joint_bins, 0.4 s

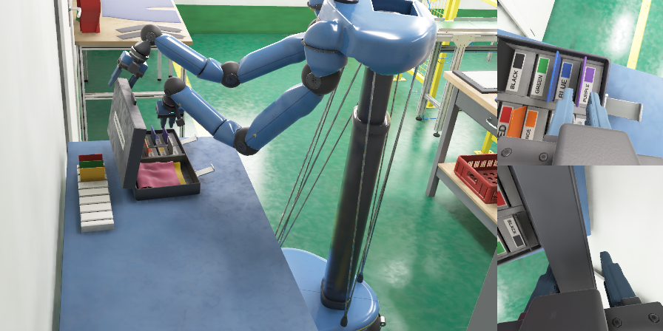R joints -10 55 66 7 -90 -102, 786 -56 251, 48 22 -85, 78 35 53, 52. L joints -22 31 86 19 -93 -36, 613 -78 114, 23 -45 -86, -89 -45 0, 20. Torso joints 621. Base. Camera 139 1868 1102, 7 -86 -50, -99 -12 8

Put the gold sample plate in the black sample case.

128 128 129 128 128 128 140 131 124 136 128 125 130 55 128 128 128 128
